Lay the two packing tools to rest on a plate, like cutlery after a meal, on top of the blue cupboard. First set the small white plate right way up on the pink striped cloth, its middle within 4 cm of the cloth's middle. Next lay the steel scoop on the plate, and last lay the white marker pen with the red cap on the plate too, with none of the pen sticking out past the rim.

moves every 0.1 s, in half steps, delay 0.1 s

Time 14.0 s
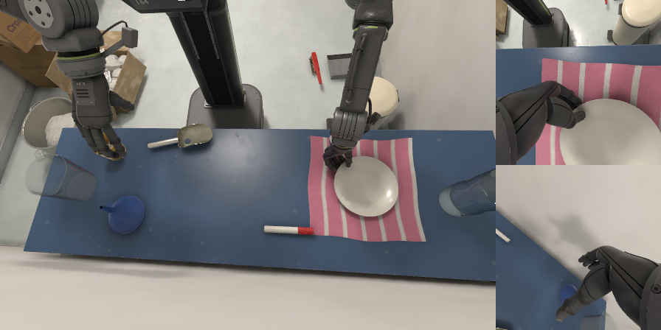C571 R432602305500600500495500400081t513490603i518589604m503590605r489590602l476588586e366548365 L555679310547571448548430448002t514460602i519446605m504445604r490444601l477449591e552596383

L476488526t499517502i500492500m500491501r500491501l500491500
L474478529t498517502i498494500
L476458528i498498500m499497501r500497501
L480440524t499507501i499502500m499501500r500501500
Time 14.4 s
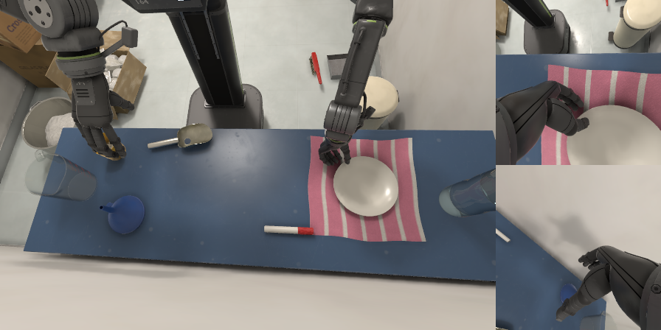C571 R432602305500600500495500400081t513490603i518589604m503590605r489590602l476588586e366548365 L552677314548571448548429448025t513475604i519439606m504436605r490436602l477440591e553595386

L486448516m499503500r500503500
L491466510m500504500r500504500
Lt500501500
hold
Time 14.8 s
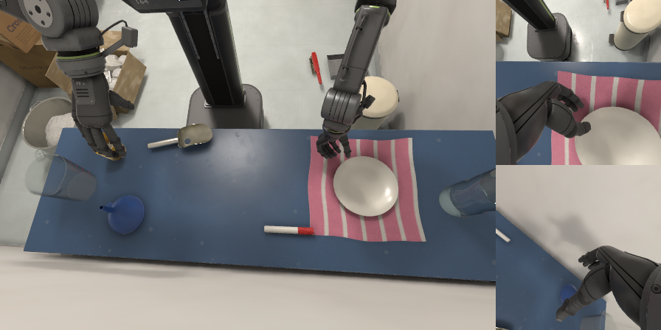C571 R432602305500600500495500400081t513490603i518589604m503590605r489590602l476588586e366548365 L550670317547571448548429448027t512480605i518441606m503439605r490439602l477439591e555593390

hold
hold
L475486506497486505500t500503500i499498500m500498500r500498500l500497500
L449472508493470509500t500508500i499492500m500492500r500492500l501494500
L413456512488448514500t500513500i500487500m500487500r500488500l500486500
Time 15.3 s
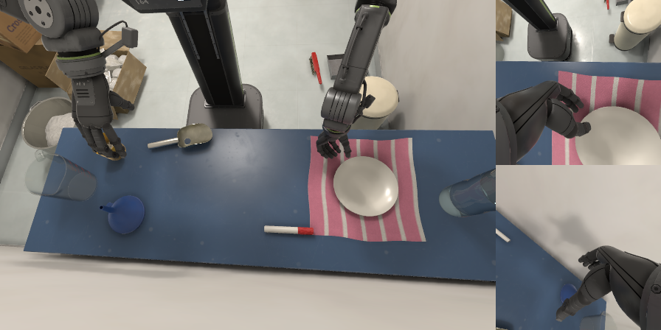C571 R432602305500600500495500400081t513490603i518589604m503590605r489590602l476588586e366548365 L550670317548571448549430448027t512481605i518441606m504440606r490440602l477439591e556593390

L387442517485432519500t500517500i500483500m500484500r500486500l500484499
L367436520484418523500t500518500i500482500m500482500r500484500l499484497
L358434522484412525500t500518498i500485499m500482499r500484500l500487495e490482479
L354436522485408529500t500513498i500491499e485480468
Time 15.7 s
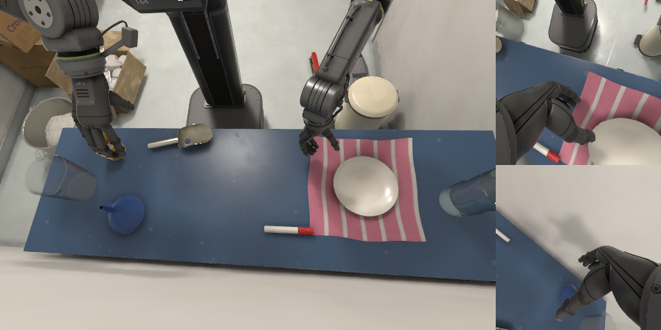C571 R432602305500600500495500400081t513490603i518589604m503590605r489590602l476588586e366548365 L535662319556572460567432472062t512498605i518422606m503423606r490424603l477421590e556592390

L352442523485408531500i500494499r500492499l500494497e482480462
L352448523485408533500m500498500r500495499e479484459
L352456524487410535500e474484454
L354466524488410538500e469486450
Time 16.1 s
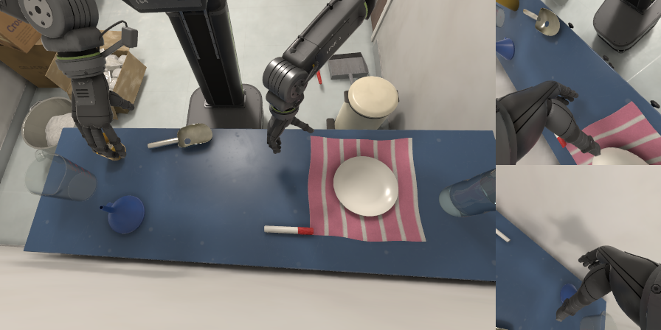C571 R432602305500600500495500400081t513490603i518589604m503590605r489590602l476588586e366547365 L513653323559578482580442515080t512511603i518412605m503411605r490411602l477413586e553589385

L356474524490410540500
L356484524491410542500
L356494524493412544500
L358504525493412546500
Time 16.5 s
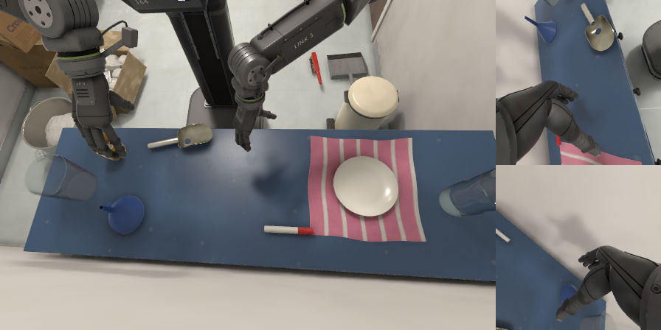C571 R432602305500600500495500400081t513490603i518589604m503590605r489590602l476588586e366548365 L490649327546589503573460555080t512511603i518413605m503411605r490410602l476412586e548587378

L358514525496414547500
L361522527496414549500
Re502500498 L361530527496416551500e437540437
L361538527499416555500e431550438
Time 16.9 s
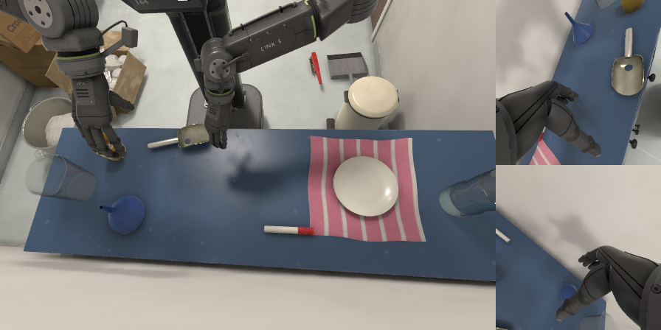C571 R432602305500600500495500400081t513490603i518589604m503590605r489590602l476588586e366548365 L468651331520597516547477585080t512511603i518413605m503411605r490410602l476412586e541590368

L361544529501418555500e425570441
L369554528501422555500e418576447
L381562526498430551500e415574453
L412564521496448539500e432564469
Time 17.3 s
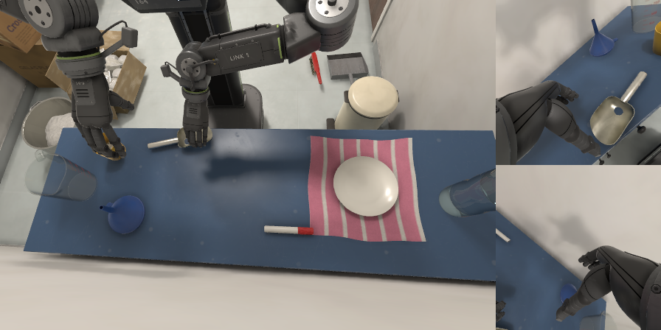C571 R431602305500600500495500400081t513490603i518589604m503590605r489590602l476588586e366547365 L445658334485597517511485598080t512511603i518413605m503411605r490410602l476412586e529599359

L444560515496468525500
L473544510498484512500
hold
hold
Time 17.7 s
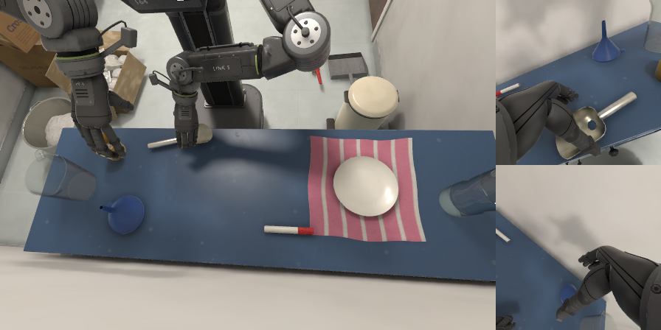C571 R431602305500600500495500400081t513490603i518589604m503590605r489590602l476588586e366547365 L433667337466593510491486599080t512511603i518413605m503411605r490410602l476412586e521608355

hold
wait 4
L500500500
hold
hold
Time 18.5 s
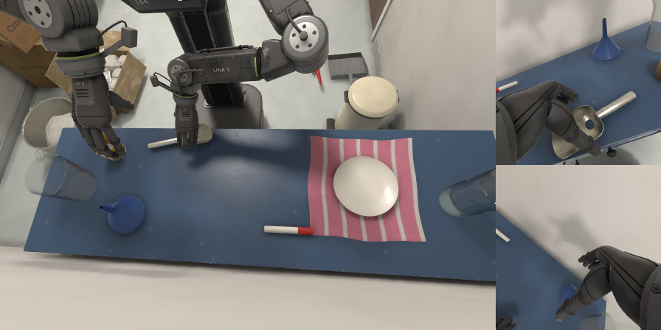C571 R431602305500600500495500400081t513490603i518589604m503590605r489590602l476588586e366547365 L433668337465593509490486599080t512511603i518413605m503411605r490410602l476412586e520609355

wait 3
L500498502
hold
hold
L498522502500498500500
L496546503498496500500
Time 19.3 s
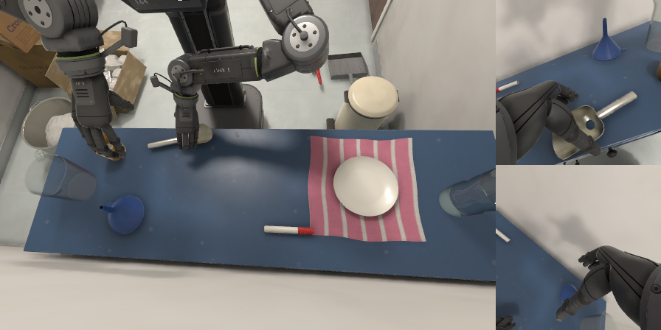C571 R431602305500600500495500400081t513490603i518589604m503590605r489590602l476588586e366547365 L433668337465593509490486599080t512511603i518413605m503411605r490410602l476412586e521609355

L496562503
L496560503498496500500
L498542502
L498524502
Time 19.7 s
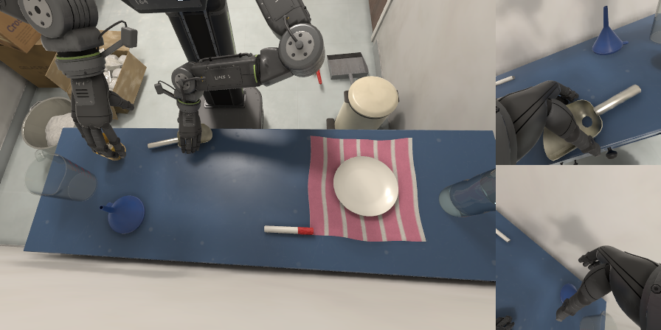C571 R431602305500600500495500400081t513490603i518589604m503590605r489590602l476588586e366547365 L433677336464593508488487598080t512511603i518413605m503411605r490410602l476412586e519614356

hold
hold
hold
hold
hold
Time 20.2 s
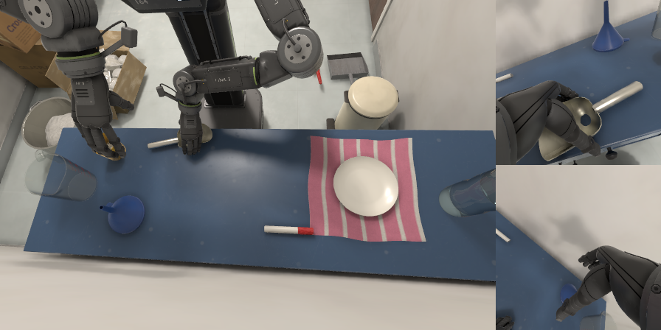C571 R431602305500600500495500400081t513490603i518589604m503590605r489590602l476588586e366547365 L433679337464593508488487598080t512511603i518413605m503411605r490410602l476412586e519616356

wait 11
Lt500498501i500501500m500501500r500502500
Lt500490501i500505500m500505500r500506500l500504502
Li500504500
Lm500505500r500506500
Lt500500501i500494498m500505500r500506500
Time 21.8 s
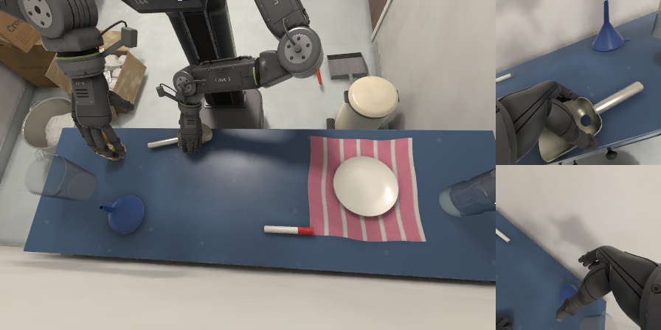C571 R431602305500600500495500400081t513490603i518589604m503590605r489590602l476588586e366547365 L433679337464593508488487598074t512504604i517419607m504415605r490415602l476416588e519616356

Lm500505500r500506500
Lm500505500r500506500l500503502
Lt501500500m500505500r500506500l500508504
Lt500501500m500505500r500506500l501500500
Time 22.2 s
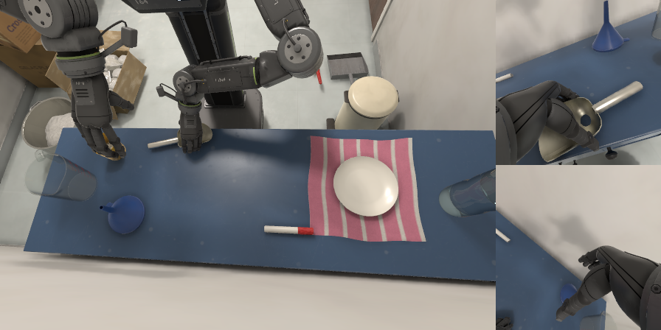C571 R431602305500600500495500400081t513490603i518589604m503590605r489590602l476588586e366547365 L433679337464593508488487598074t513505605i517416606m504421605r490422602l476417588e519616356

Lm500505500r500506500l500498499
Lm500505500r500506500
Lm500505500r500506500
Lt500495501i500499500m499500500r500495500l500501500
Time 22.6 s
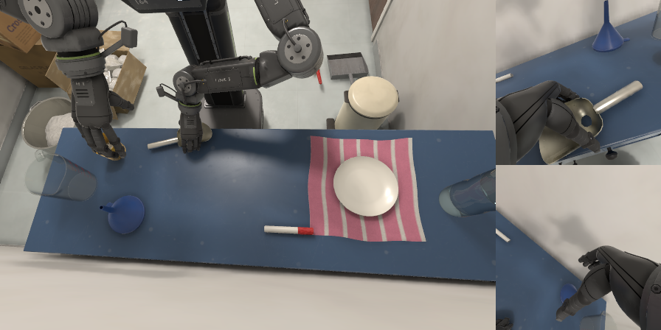C571 R431602305500600500495500400081t513490603i518589604m503590605r489590602l476588586e366547365 L433679336464593508488487598074t513507604i517416606m504426605r490429602l477418589e519616356

Lt500488503i500502501m499500500
Lt500481503i500505501m500501500l500501501
Lt499484502m501504499l500502501
Lt498487502m501506500r500501500
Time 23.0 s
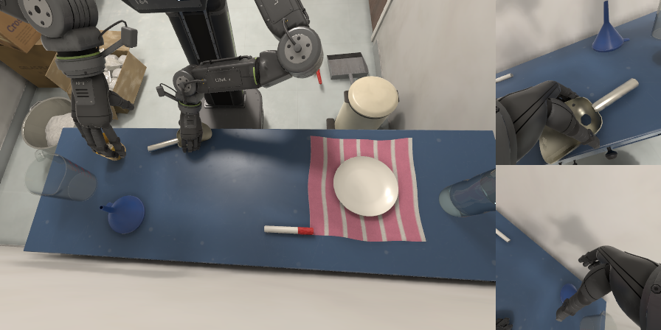C571 R431602305500600500495500400081t513490603i518589604m503590605r489590602l476588586e366547365 L433679337464593508488487598068t515502606i517419607m503424605r490424602l477419590e519616356

Lt497490501m501509499l500501500
Lt496490501l501502501
Lt496489501
Lm500507499l501502501
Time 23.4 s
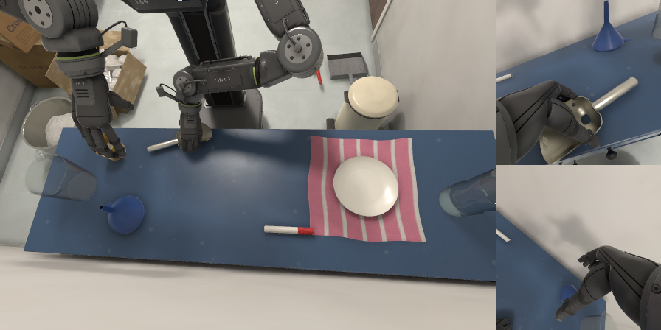C571 R431602305500600500495500400081t513490603i518589604m503590605r489590602l476588586e366547365 L433679336464593508488487598067t515502606i517420607m503425605r490425602l477421590e519616356

hold
L498484502l501501500e497486494
L498460502e503472491
L504424501e513454492
